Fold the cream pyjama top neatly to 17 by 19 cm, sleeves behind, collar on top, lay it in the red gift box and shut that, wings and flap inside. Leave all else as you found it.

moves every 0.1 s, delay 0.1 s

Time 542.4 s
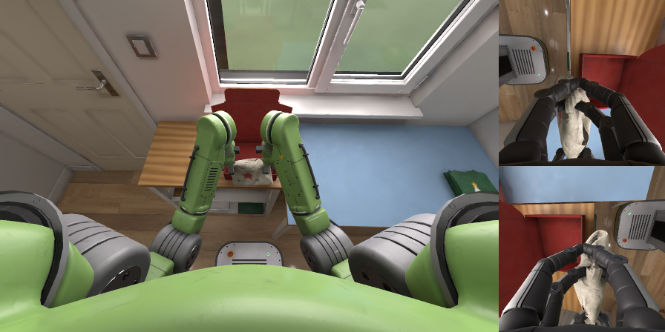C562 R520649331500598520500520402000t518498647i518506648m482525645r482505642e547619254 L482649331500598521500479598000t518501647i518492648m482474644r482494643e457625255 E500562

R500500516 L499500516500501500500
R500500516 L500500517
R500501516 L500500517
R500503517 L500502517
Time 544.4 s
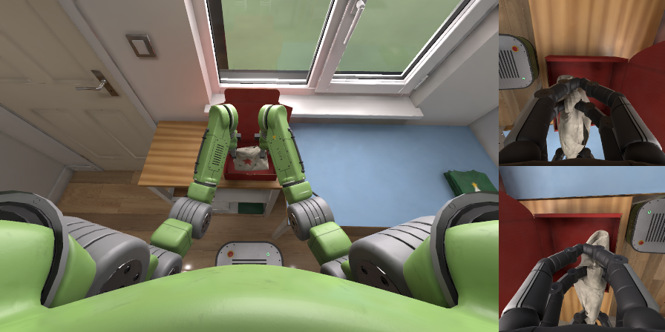C563 R520670358500598520499520402000t518498647i518506648m482525645r482505642e542625273 L482670358500598520501480598000t518501647i518492648m482474644r482494643e461630274 E500562

R500514498 L500514498
R500513498 L500513498
R500512498 L500512498
R500511498 L500511498
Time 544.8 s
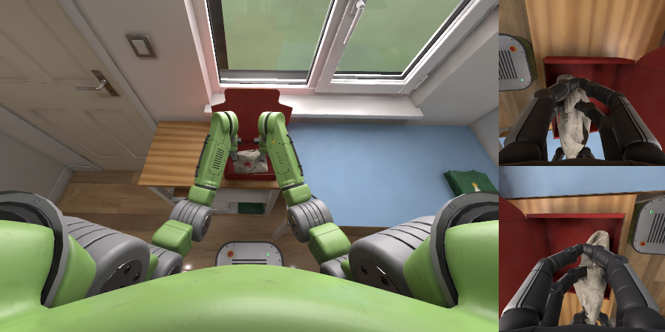C563 R520677358500598521499521402000t518498647i518506648m482525645r482505642e542628272 L482677358500598521501479598000t518501647i518492648m482474644r482494643e461632272 E500562

R500509498 L500510498
R500508498 L499509498
R500508497 L500507498
R500506498 L500506497
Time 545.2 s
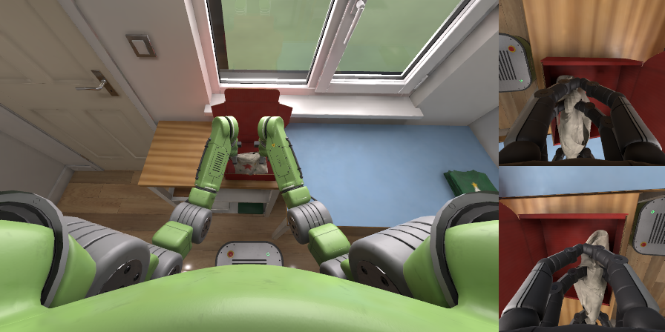C563 R520682357500598521499521402000t518498647i518506648m482525645r482505642e543629271 L482682358500598521501479598000t518501647i518492648m482474644r482494643e461634271 E500562

R500506498 L500506497
R500505498 L500505498
R500503498 L500503499
Le499492498
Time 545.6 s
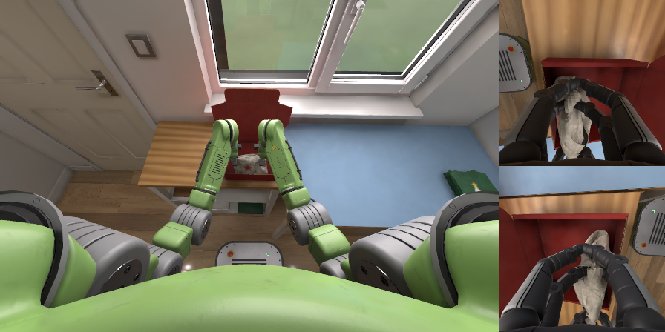C563 R520685357500598521499521402000t518498647i518506648m482525645r482505642e543630270 L482685357500598521501479598000t518501647i518492648m482474644r482494643e461635271 E500562

Le499491498
hold
hold
hold
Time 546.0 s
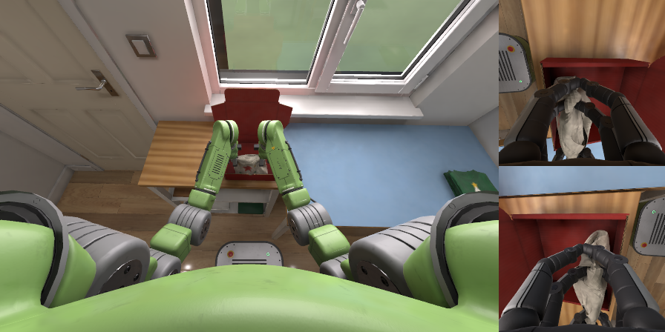C563 R520685357500598521499521402000t518498647i518506648m482525645r482505642e543630270 L482685357500598521501479598000t518501647i518492648m482474644r482494643e460633270 E500562

hold
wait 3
R500500501 L500499501
R500501502 L500500502
R500501504 L500501504
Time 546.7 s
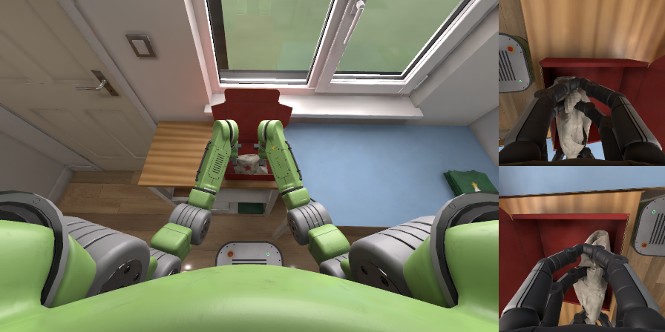C562 R520685357500598521499521402000t518498647i518506648m482525645r482505642e543630271 L482685358500598521501479598000t518501647i518492648m482474644r482494643e460633271 E500562

R500502505 L500502504
R501503506 L500503506
R501503506 L500503507
R500503508 L500504508
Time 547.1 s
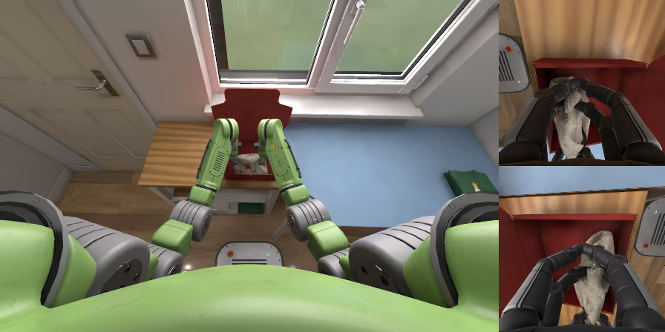C563 R520687360500598521499521402000t518498647i518506648m482525645r482505642e542630273 L482686360500598521501479598000t518501647i518492648m482474644r482494643e461633273 E500562

R501505509 L501505509
R501506510501500499500 L501506510
R501507510 L500507510
R500507510 L500507509
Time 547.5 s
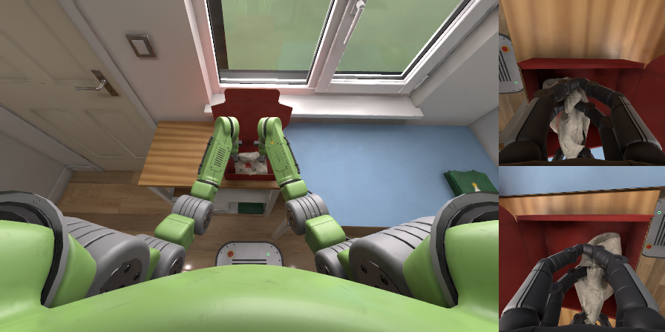C563 R520689364500598521500521402000t518498647i518506648m482525645r482505642e542629276 L482689365500598520501480598000t518501647i518492648m482474644r482494643e462632277 E500562

R501507510 L501507509501500500500
R501507509 L501507509
R501508509 L501508509
R501508509 L500508509
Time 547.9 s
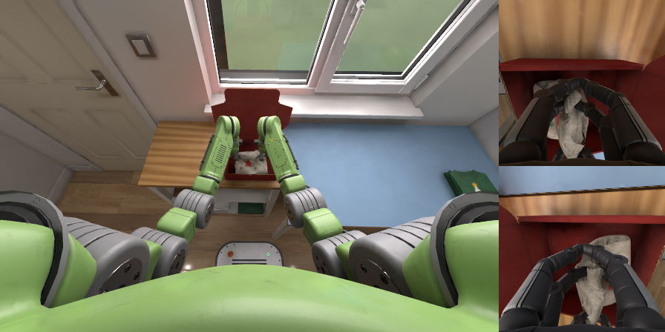C563 R520693369500598521500521402000t518498647i518506648m482525645r482505642e541628281 L482693369500598521501479598000t518501647i518492648m482474644r482494643e463631280 E500562

R501508509 L500509509
R501509508 L501509509
R501509508 L501509508
R501509508 L501509507
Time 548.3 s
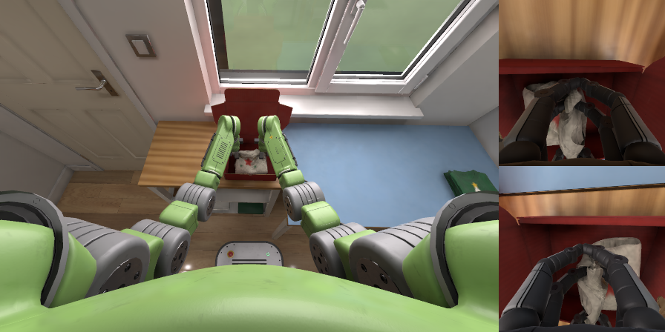C563 R521697373500598521500521402000t518498647i518506648m482525645r482505642e540627285 L483697373500598521501479598000t518501647i518492648m482474644r482494643e463629285 E500562

R501509508 L501509508
R501509508 L501509508
R501509508 L500509508
R501510508 L501510508
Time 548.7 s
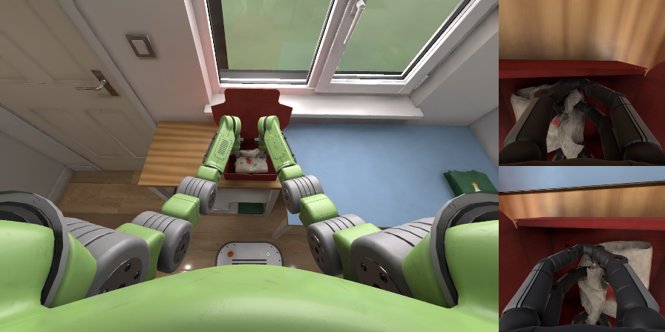C563 R521702377500598521500521402000t518498647i518506648m482525645r482505642e539626290 L483702377500598521501479598000t518501647i518492648m482474644r482494643e464628289 E500562

R500510507 L501510507
R500509506 L501509506
R501509505 L500509505
R501508504 L500508504
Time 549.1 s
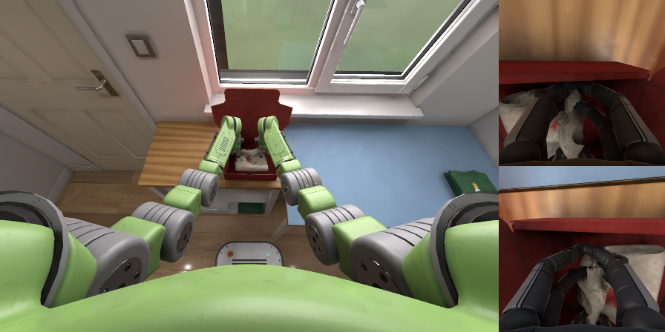C563 R521706380500598521500521402000t518498647i518506648m482525645r482505642e539624294 L483706380500598521501479598000t518501647i518492648m482474644r482494643e465625294 E500562

R501507503 L500507503
R501506502 L500507502
R501505502 L500507501
R501505501 L500506500
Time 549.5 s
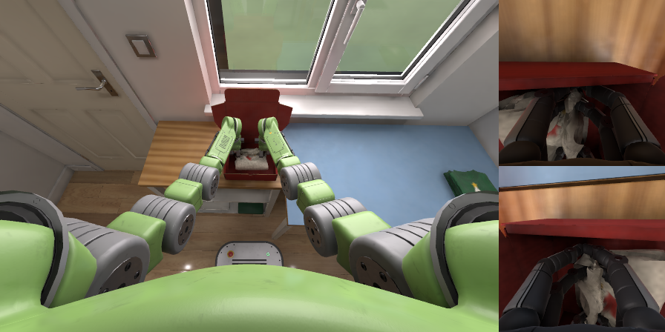C562 R522710383500598521500521402000t518498647i518506648m482525645r482505642e538622298 L483709383500598521501479598000t518501647i518492648m482474644r482494643e466623298 E500562

R501505501 L500507500
hold
hold
R501504500
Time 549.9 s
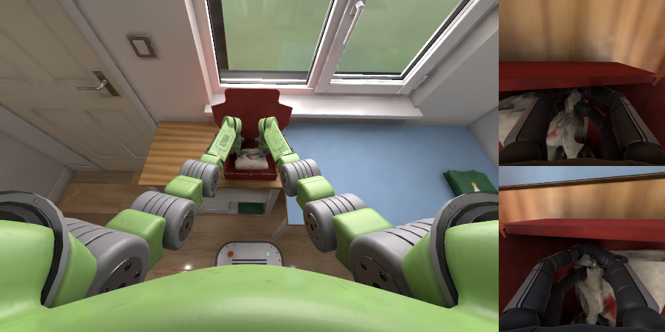C562 R522710384500598521500521402000t518498647i518506648m482525645r482505642e538621302 L484709384501598521501479598000t518501647i518492648m482474644r482494643e466621301 E500562

hold
hold
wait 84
R501503499500500499500
R501503499499500499500 L500506499499499501500
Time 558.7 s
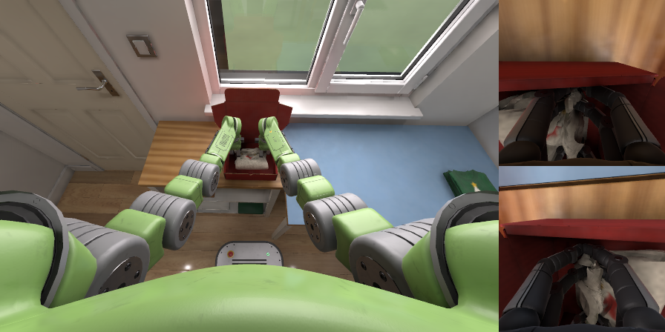C562 R522710384500598521500521402000t518498647i518506648m482525645r482505642e538620302 L484709384501598521501479598000t518501647i518492648m482474644r482494643e466621301 E500562

R500502498498500500500 L500505498498499501500
R500501498497500500500 L499504497498500502500
R501500497497500499500 L499504495498500502500
R500500495497500499500 L499504494497499501500
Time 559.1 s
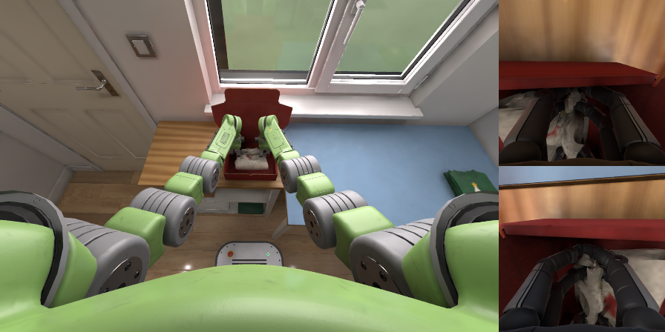C562 R522710383500599517500517401000t518498647i518506648m482525645r482505642e538619303 L484709383500599517501483599000t518501647i518492648m482474644r482494643e467620302 E500562

R500500493497500500500 L499504493497499501500
R500500492497500500500 L499504491497500501500
R500500492497500499500 L499504489497500501500
R500501491497500499500 L499504488497500501500
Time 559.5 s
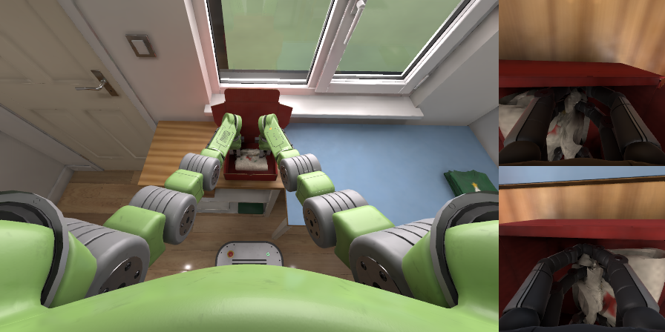C563 R522710381500599513500513401000t518498647i518506648m482525645r482505642e538618303 L484709382500599513500487599000t518501647i518492648m482474644r482494643e467618303 E500562

R500501493497500500500 L499504489497500501500
R500500494 L499505491
hold
R500500498 L499504494
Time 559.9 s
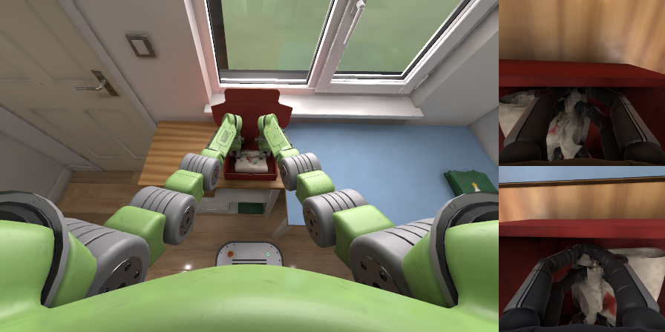C563 R521710378500600509499509400000t518498647i518506648m482525645r482505642e537617303 L483710380500599510499490599000t518501647i518492648m482474644r482494643e467618303 E500562

hold
hold
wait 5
L499504495499501501500
R500500498t500524484i500463473m500466485r500523482 L499504494t500476483i500537473m500532487r500476480
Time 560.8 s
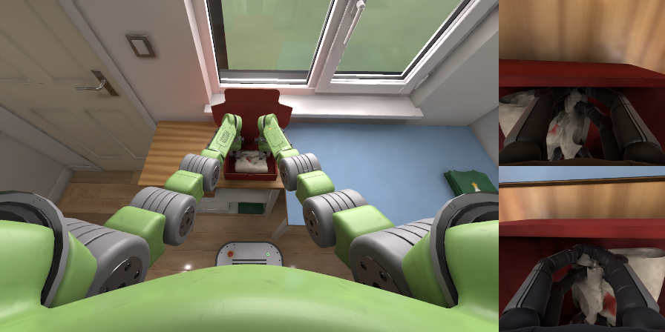C563 R521710378500600509500509400000t518498647i518506648m482525645r482505642e537617303 L483710379500600510500490600000t518501647i518492648m482474644r482494643e467618303 E500562

Rt500498496i500491491m500485496r500496498 L499503493t500502496i500510492m500513497r500504498
R500499498t500475500i500524499m500508501r500464505 L499503494500501500500t500525500i500477499m500491502r500537504
Rt500463501i500535500m500517502r500456505 L499502495t500536501i500466500m500483503r500543504
R500498499t500469501m500522502r500457502 Lt500532501m500477503r500544501
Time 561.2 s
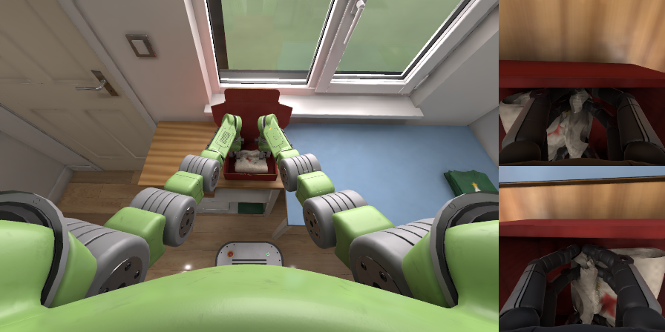C563 R521710378500600509500509400017t518482646i518515646m482525645r482486646e537618303 L483710379500600509501491600016t518517646i518485646m482477644r482514645e467619303 E500562

R500498499m500520501r500479500 Lt500517500m500477502r500522499
Rm500515500r500494499 L499502496m500479502r500507500
R500499498t500499500m500511500r500502500 L499502495m500481501r500499501
R500498498r500502500 L499502495m500484501r500498501
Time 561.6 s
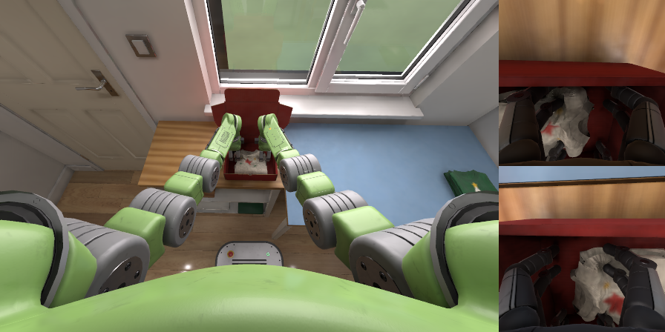C563 R521710378500600509500509400065t518459646i518540647m482544646r482457647e537618303 L483709379500600509501491600065t518541647i518460647m482460646r482543646e467619302 E500562

L499502495i500499500m500487500r500498500
R500498499501500500500m500502500 L499502496
R500498499502500500500m500500501 L499502497501500501500m500493501
R500499500m500499501 L499501498m500495501
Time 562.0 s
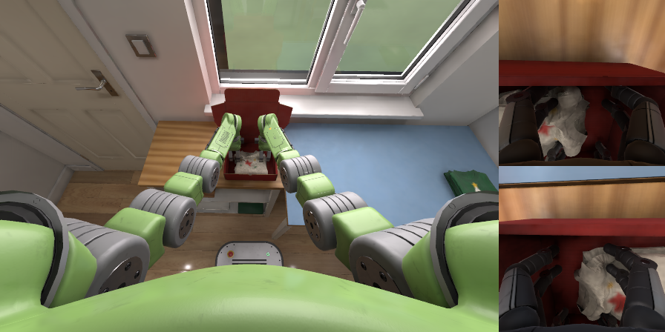C563 R521709378500600510499510400066t518459646i518540647m482548646r482459647e537618302 L483709379500600509501491600066t518541647i518459646m482453646r482541647e467619302 E500562

R500499501m500497500 L499501498502500501500m500497501
R501498502501500500500m500496500 L499502499m500498501
R501498502502500500500m500495500 L499502500m500500501
R500499502502500500500m500495500 L499502500502501500500m500501501
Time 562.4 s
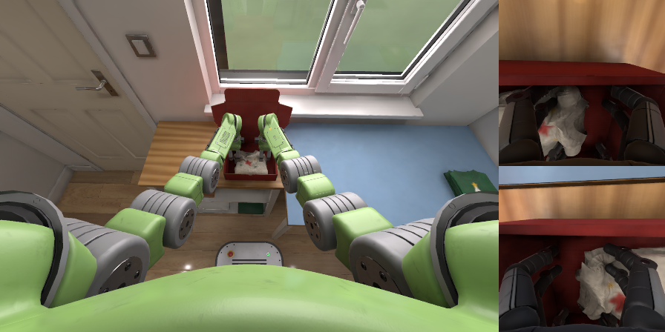C563 R521709379500599511500511401066t518459646i518540647m482545647r482459647e538618302 L483708379500599510501490599066t518541647i518459646m482452647r482541647e467619302 E500562

Rm500495500 L499502500m500504500
R500499502502500500500 L499501501502500501500m500505500
R500499502m500497500 L500501501m500506500
R500499502m500497500 L500501501502500500500m500507500
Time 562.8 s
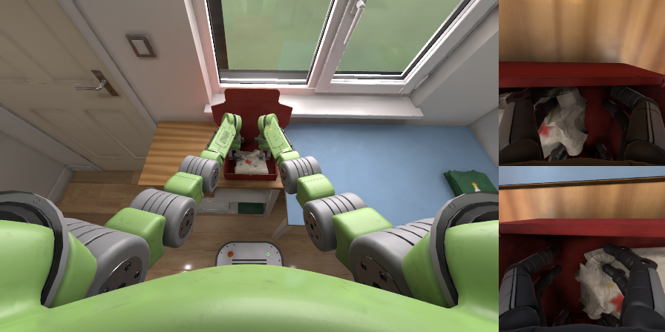C563 R522709381500599514500514401066t518459646i518541647m482542647r482459647e538619302 L483708381500599512501488599066t518541647i518459646m482453647r482541647e467619302 E500562

R500499502501500500500 L500501501503500500500m500508500
R500499501502500500500 L499501501m500507500
L500500500m500505500
R501498499 L500498499m500505500
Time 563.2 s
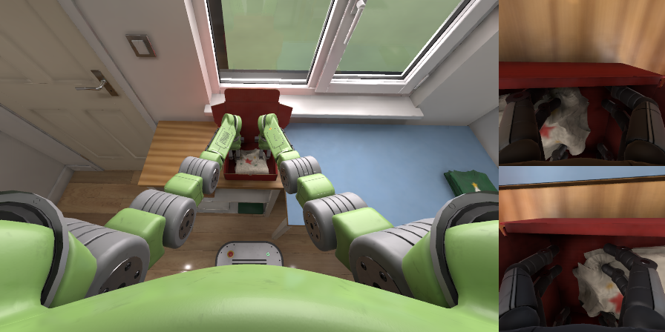C563 R521708382500599515500515401066t518459646i518541647m482540647r482459647e538619301 L483709381500599514501486599066t518541647i518459646m482458646r482541647e467620301 E500562

R501496499m500499500 L500496499
R500492498 L500493499
R500488497 L500488498
R500484497m500501500 L500483496m500501500
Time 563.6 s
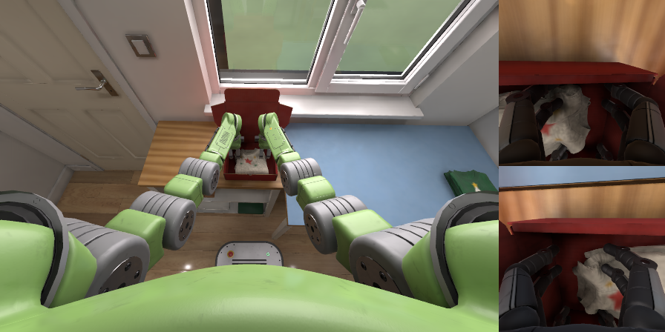C563 R521706381500599515500515401066t518459646i518541647m482540647r482459647e538619300 L483707381500599514501486599066t518541647i518459646m482462646r482541647e466620301 E500562

R500480496 L500480496m500499500
R500477495 L500477496m500497500
R500476494 L500475495
R500475494 L500475494
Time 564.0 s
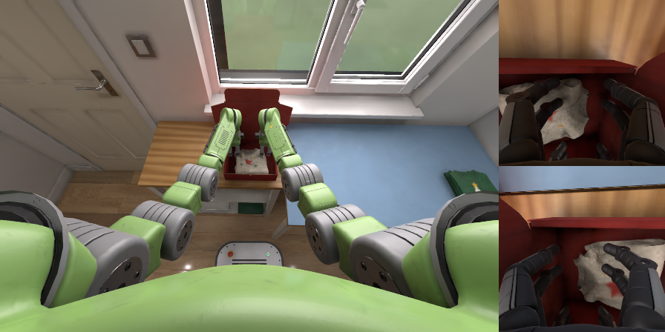C563 R521697380500599516500516401066t518459646i518541647m482540647r482459647e539621296 L483698380500599515501485599066t518541647i518459646m482461646r482541647e466622297 E500562

R500477494 L500477494
R500481494 L500480494
R500485494 L500485494
R500489496 L500490495500500500500
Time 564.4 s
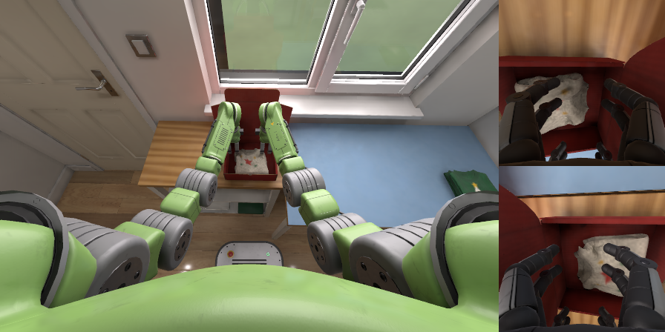C563 R521688378500599516500516401066t518459646i518541647m482540647r482459647e539621293 L483689378500599515501485599066t518541647i518459646m482459646r482541647e465623293 E500562

R500494497 L500493497
R500497498
R500499498
hold
hold
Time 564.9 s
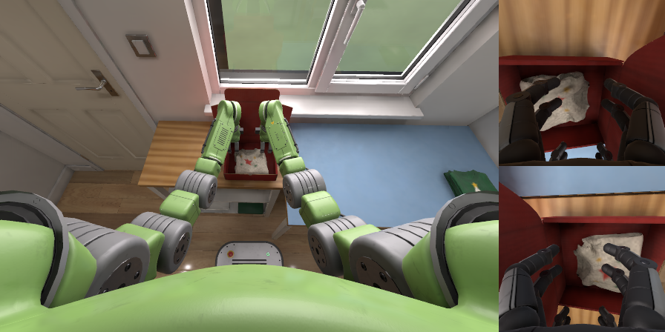C563 R521686377500599515500515401066t518459646i518541647m482540647r482459647e539621292 L483687377500599515501485599066t518541647i518459646m482459646r482541647e465623292 E500562

R500499499500502500500 L498496498
R499499499500504500500 L496494498501500499500
R499499498501505501500 L493492498502500498500
R499499498501506501500 L492490497501500498500
